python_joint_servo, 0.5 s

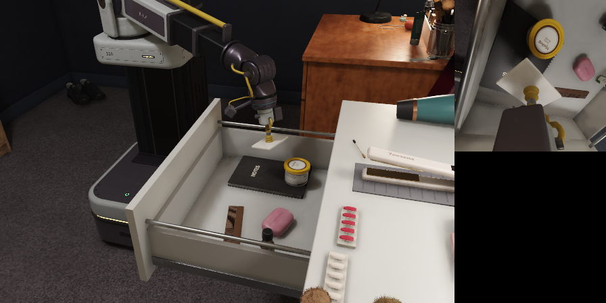R joints -58 82 94 94 0 -69 -74, 420 597 123, 12 18 -98, 73 65 21, 0. Torso joints 509. Camera 1360 806 687, -80 -28 -53, -31 95 -4
arm.servo_j([-1.017, 1.424, 0.094, 0.094, -0.002, -1.206, -1.288])
arm.gripper.move(0.000)
torso.move(0.509)

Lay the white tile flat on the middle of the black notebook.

arm.servo_j([-1.017, 1.393, 0.100, 0.100, -0.002, -1.217, -1.287])
